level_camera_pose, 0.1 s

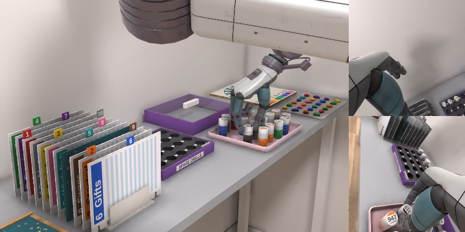R 209 468 1265, 0 100 1, -96 0 -28, 10, tips 22 36 153, 23 80 155, 9 54 93. L -91 0 1069, 0 100 0, 82 0 -57, 119, tips 22 14 152, 30 -130 154, 6 -130 154. Camera 1325, 0 33 94, 100 0 0
R552617566500600501404500472010t500500500i500500500m500500500 L477500517500600500582500443119t500500500i500500500m500500500

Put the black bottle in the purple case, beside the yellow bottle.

R552617566500600501404500472000t500506498i501494498m500500498
